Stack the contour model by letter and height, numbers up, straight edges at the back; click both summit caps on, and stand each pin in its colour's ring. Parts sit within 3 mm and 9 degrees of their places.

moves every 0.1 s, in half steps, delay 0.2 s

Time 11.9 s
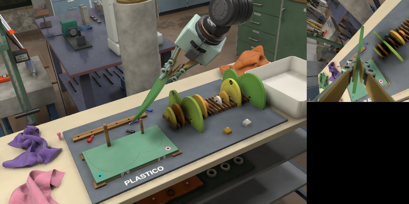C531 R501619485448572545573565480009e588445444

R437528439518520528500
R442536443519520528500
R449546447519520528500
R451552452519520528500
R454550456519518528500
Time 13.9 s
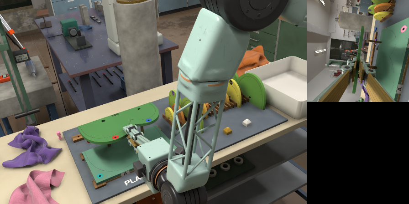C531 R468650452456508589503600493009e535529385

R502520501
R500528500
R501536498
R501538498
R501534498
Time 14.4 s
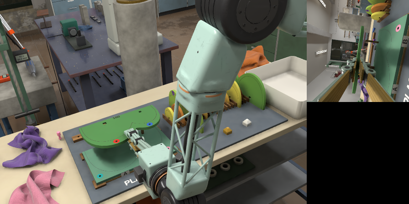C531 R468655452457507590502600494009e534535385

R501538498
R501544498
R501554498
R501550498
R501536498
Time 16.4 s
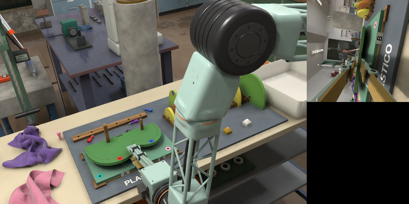C531 R469672451456511589505599490020e531549384

R516500468486500493500
R518494468492500493500
R522484474495500492500
R529476491497496486500
R538468514495490479500
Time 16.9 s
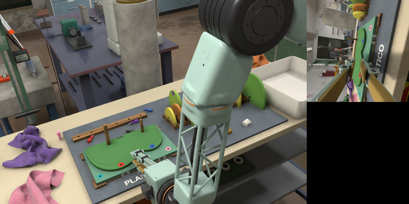C531 R473672444456524587512597479020e534538379

R547472534494486470500
R551474548491486465500
R552476555490486464500
R557474559490484464500
R561474561488484464500
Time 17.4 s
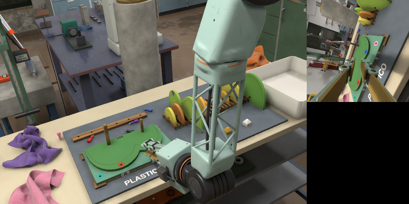C531 R484665450454538580535591478020e539519385

R561474565485484465500
R565472568485486465500
R569470572483484466500
R573470574483484466500
R576468577480482467500
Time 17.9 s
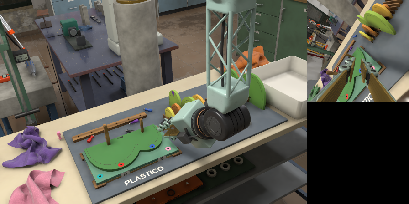C531 R500659466456559568564573477020e546493407

R576468579479482469500
R579466582481482472500
R577468579482482474500
R578468577481482476500
R576474577482482479500
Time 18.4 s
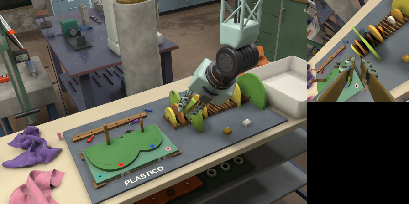C531 R520650485464579550584551481020e562469439

R574480576484480479500
R573488575484480479500
R574492576486482480500
R576494577485480482500
R578496577485478482500
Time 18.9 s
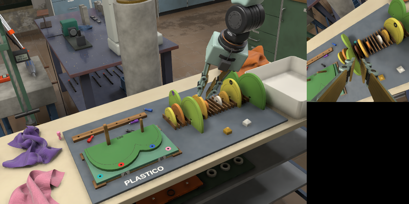C531 R539645504472591531594532492020e583453467

R579494580487476483500
R581494581488476481500
R584496580490474481500
R583498581489472483500
R588502581490470481500
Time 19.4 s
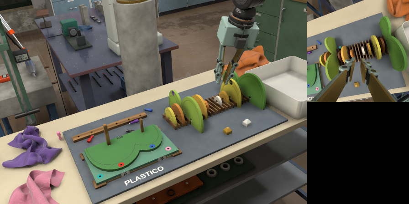C531 R559643525482597515598517509020e602448489

R593504583492468480500
R584500580494468481500
R575502570494470481500
R556508557495476483500
R534512534500486487500
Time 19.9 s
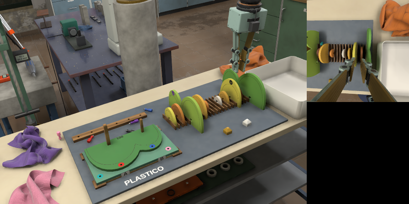C531 R581642545493600502593506536020e616449506

R515510516503494492500
hold
hold
hold
hold
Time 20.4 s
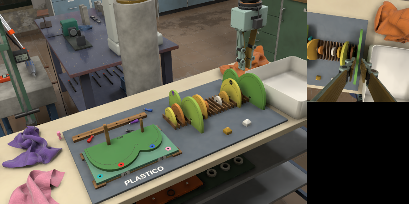C531 R587644552499600499590501544020e619452513

hold
R500508500
R500518500
R500530500
R500536500
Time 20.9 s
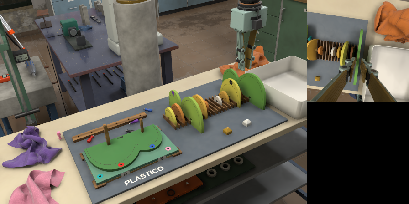C531 R587645552500600500590500544020e618452513

R500540500
R501538498
R500532500
R500522500
R500512500
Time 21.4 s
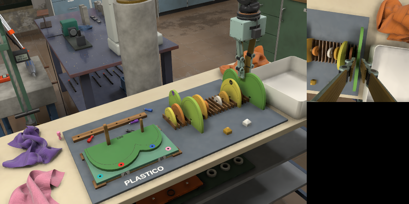C531 R587654552500600500590500544020e614459518

hold
hold
R500500500500500500480
hold
hold
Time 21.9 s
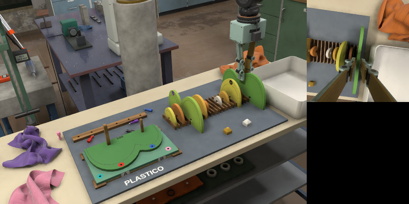C531 R587656552500600500590500544020e612461520

hold
hold
hold
R500496500
R500484500
R500464500
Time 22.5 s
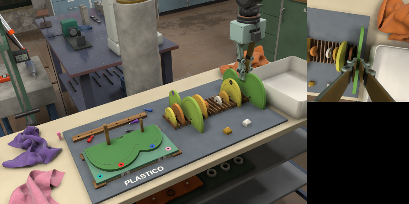C531 R587656552500600500590500544009e612461520

R500434500
R498408499
R495396496502500501500
R488398491503504503500
R473416480505512510500
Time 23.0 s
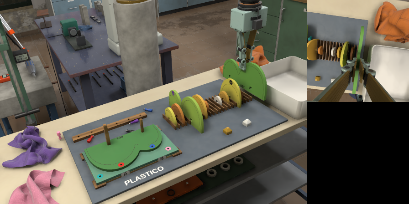C531 R587641551500600501590500544009e618452513

R457432467507518515500
R441446457511520521500
R432452452513524524500
R431454449512526526500
R428454446511524528500
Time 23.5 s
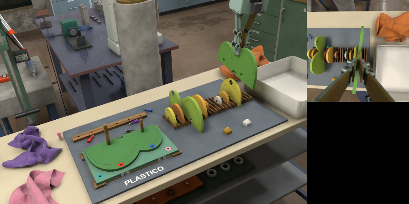C531 R577622544488599510594508532009e627438494

R426454445509524527500
R425456443509524527500
R418466440507524526500
R411476435508522524500
R402490430506522524500
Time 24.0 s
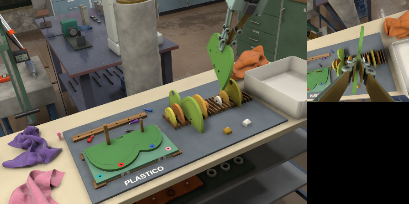C531 R559612531469592525595528512009e628430476

R402504430506522524500
R403510428506520525500
R403510426506518525500
R405512429506516524500
R404512431508516524500
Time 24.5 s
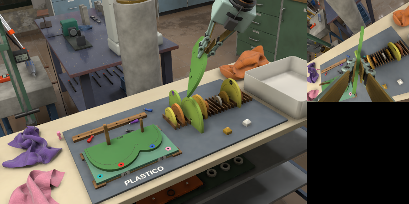C531 R536612513459582540588546496009e614433463

R406514432509518527500
R408514430509518527500
R406514430511516529500
R406514430512516530500
R410520433514518531500
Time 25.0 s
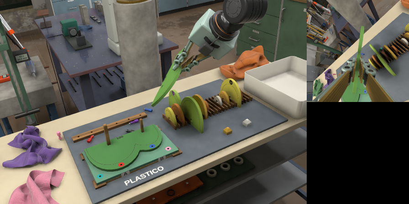C531 R512615495451569554575565486009e591443447

R413528434514518531500
R419540441515518529500
R428550446515516529500
R435556451513516528500
R438558454512514530500
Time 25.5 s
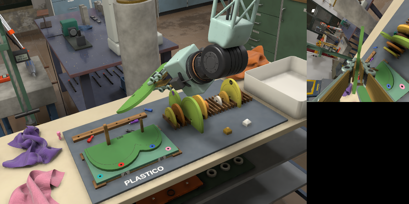C531 R490622479447548570554583483009e566464424

R440558455514516531500
R442558455516516531500
R444556456514514533500
R445552459513512535500
R453552466512512532500
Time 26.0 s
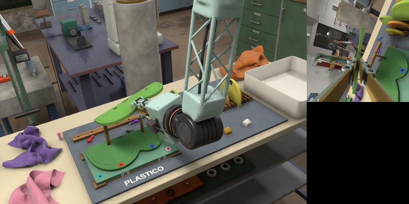C531 R475637467451526583528595487009e545496404

R462552469509508527500
R477544481506504519500
R488532491502500511500
R494518498
R498508499499498502500
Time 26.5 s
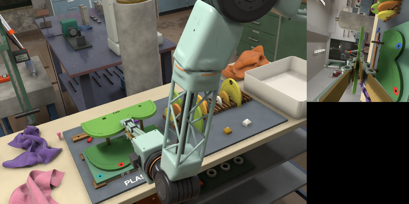C531 R465649459457508590504600493009e534527391

hold
hold
hold
R499502502
R501508504501498498500
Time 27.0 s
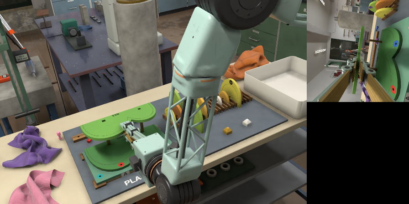C531 R465651459455508589503600493009e533530391

R501516504
R501522503
R500532500
R500540500
R500542500
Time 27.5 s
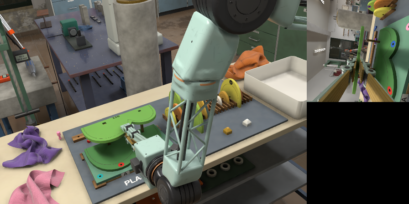C531 R465654459455508589504600493009e532533392

R500538500
R500542500
R500550500
R499540502
R500524500
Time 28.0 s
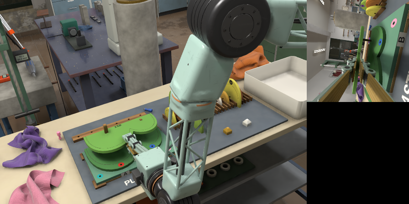C531 R465665459456508589504600493009e530543391

R500510500
hold
hold
hold
R499500502500500500511
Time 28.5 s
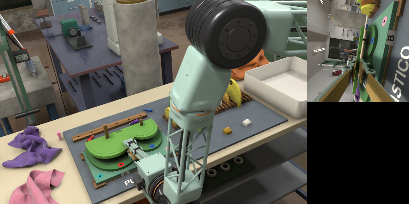C531 R465670459455508589504600493009e529548391

hold
hold
hold
R503504499498500499500
R504504495496500499500
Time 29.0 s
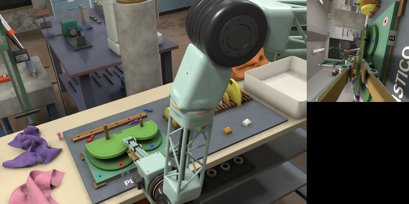C531 R465670459455509589504600493020e529548391

R507504488492500497500
R509504480489500494500
R514504473486500493500
R515504469484500492500
R515500469488500493500
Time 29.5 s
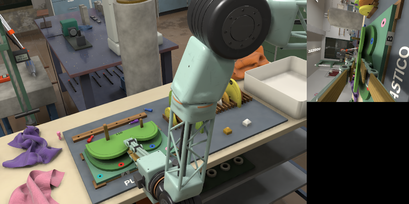C531 R466670457455515588507599487020e530543390

R516494468491500495500
R517488472494498494500
R519478482495496492500
R522476499491492484500
R523478519487488476500
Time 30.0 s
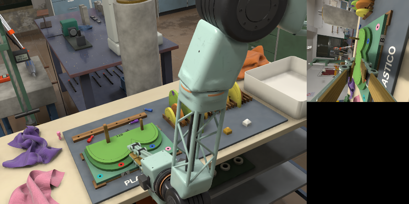C531 R470669449455525586513597479020e534534385

R524480534484484473500
R525482541483482470500
R527482544481482470500
R528482544479482469500
R528484544479480471500
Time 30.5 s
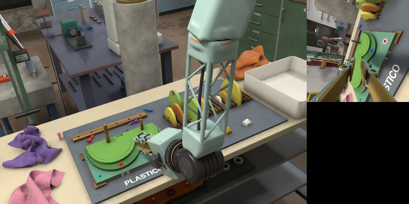C531 R477663455451543575536589472020e538513394

R532482548479480471500
R533482550478480473500
R533480550478478473500
R533478550477476475500
R534478553477476475500
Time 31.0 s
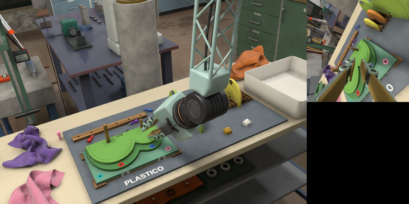C531 R485659467452566557561572468020e547489418

R535478555477476475500
R535478555479474475500
R535478555480472478500
R535476555482470479500
R534476557484468479500
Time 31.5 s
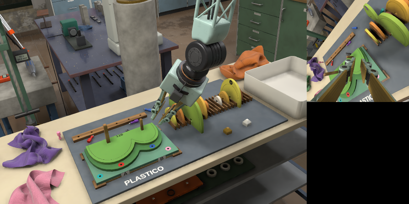C531 R494653480457584534581552474020e561471444

R535476555487468478500
R533478555489468479500
R532480552490468479500
R534484553492468480500
R534490553495468479500
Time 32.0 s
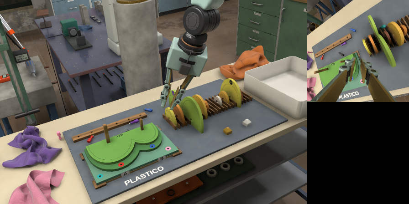C531 R503647494467593514594534494020e575461466

R535496551497468480500
R533498550497468478500
R533498548499468478500
R530500547500468477500
R529502543501470479500
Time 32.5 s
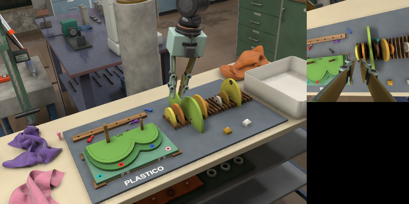C531 R512645507483598502596517522020e581460479

R524506541501474479500
R519510530502480484500
R510514519502488490500
R506510506502496494500
hold
